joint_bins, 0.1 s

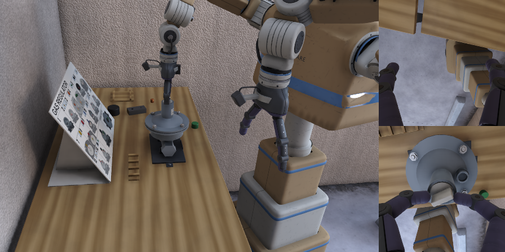R joints 118 20 -127 96 -61 23 -81, 420 -217 200, 0 -1 -100, -43 -91 1, 30, tips 0 -24 130, 0 23 130. L joints 136 31 -127 99 -75 36 -120, 398 294 321, 0 0 -100, 0 -100 0, 126, tips 0 75 146, 0 -74 147. Torso joints 553. Base. Camera 810 786 714, -38 -78 -49, -91 40 5

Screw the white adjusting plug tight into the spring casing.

126 129 131 128 125 126 82 61 128 128 128 128 128 128 128 128 128 128 128 128 128 255 128 128 128 128 128 128 129 128 128 128
